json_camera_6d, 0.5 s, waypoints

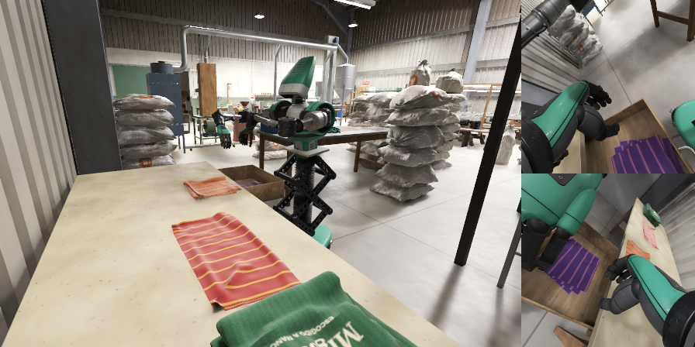R -221 -179 1662, -1 96 27, 49 24 -84, 45, tips 15 17 124, 21 77 125, 4 77 126, -13 77 122, -28 80 110. L -85 -198 1735, -2 95 31, 50 28 -82, 45, tips 15 -17 124, 21 -77 125, 4 -77 125, -12 -77 121, -27 -79 109. Base. Camera 1268, 1 -96 -29
{"right": {"position": [-0.221, -0.179, 1.662], "rotation": [0.874, -0.125, 0.469, 0.486, 0.236, -0.842], "gripper": 0.045, "thumb": [0.015, 0.017, 0.124], "index": [0.021, 0.077, 0.125], "middle": [0.004, 0.077, 0.126], "ring": [-0.013, 0.077, 0.122], "little": [-0.028, 0.080, 0.110]}, "left": {"position": [-0.085, -0.198, 1.735], "rotation": [0.866, -0.136, 0.480, 0.499, 0.281, -0.820], "gripper": 0.045, "thumb": [0.015, -0.017, 0.124], "index": [0.021, -0.077, 0.125], "middle": [0.004, -0.077, 0.125], "ring": [-0.012, -0.077, 0.121], "little": [-0.027, -0.079, 0.109]}, "base": [0.000, 0.000, 0.000]}

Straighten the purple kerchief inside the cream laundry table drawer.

{"right": {"position": [-0.131, -0.086, 1.527], "rotation": [0.878, -0.124, 0.463, 0.479, 0.232, -0.846], "gripper": 0.055, "thumb": [0.015, 0.012, 0.124], "index": [0.021, 0.081, 0.125], "middle": [0.004, 0.082, 0.126], "ring": [-0.013, 0.082, 0.122], "little": [-0.027, 0.084, 0.110]}, "left": {"position": [0.000, -0.103, 1.594], "rotation": [0.874, -0.130, 0.468, 0.485, 0.288, -0.826], "gripper": 0.055, "thumb": [0.015, -0.012, 0.125], "index": [0.021, -0.082, 0.125], "middle": [0.004, -0.082, 0.125], "ring": [-0.012, -0.082, 0.121], "little": [-0.027, -0.084, 0.109]}, "base": [0.000, 0.000, 0.000]}
